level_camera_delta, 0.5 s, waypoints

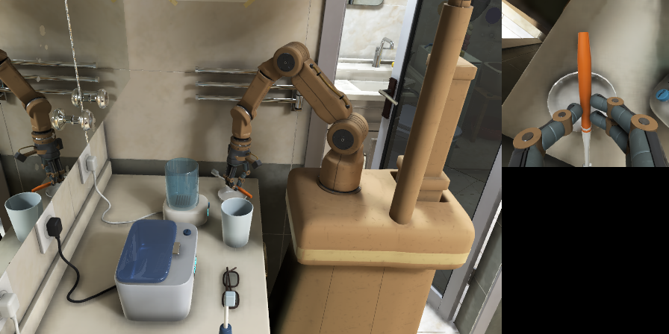R -7 698 1101, -5 100 -6, -73 -7 -68, 6, tips 0 -10 122, 10 11 122, -10 10 123. Camera 1608, 3 50 87, 100 -5 0

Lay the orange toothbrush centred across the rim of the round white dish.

R502518497501500501494t500512494i500491497m500490496
